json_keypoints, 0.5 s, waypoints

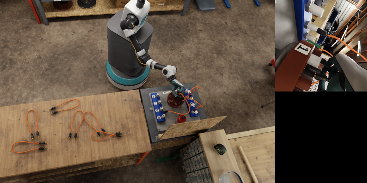R 742 -479 995, 41 -88 -22, 91 41 5, 2, tips 15 36 105, 18 61 107, 7 45 62, -10 43 56, -22 42 51. Base. Camera 738 -1282 2387, -18 42 -89, 83 55 10
{"arm": {"points": [692.6, -372.9, 1021.8, 732.4, -483.3, 994.5, 752.2, -474.3, 995.7], "thumb": [14.6, 36.3, 105.2], "index": [18.3, 60.6, 106.7], "middle": [6.7, 45.4, 62.5], "ring": [-9.9, 42.9, 55.9], "little": [-22.0, 41.9, 50.6]}, "base": [0.0, 0.0, 0.000]}

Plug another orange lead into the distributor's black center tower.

{"arm": {"points": [691.9, -374.5, 1000.5, 731.8, -484.3, 971.2, 750.0, -476.0, 971.8], "thumb": [22.3, 62.9, 84.2], "index": [26.1, 29.2, 82.8], "middle": [6.8, 45.5, 62.4], "ring": [-10.0, 43.2, 55.8], "little": [-21.6, 41.9, 50.5]}, "base": [0.0, -0.1, 0.000]}
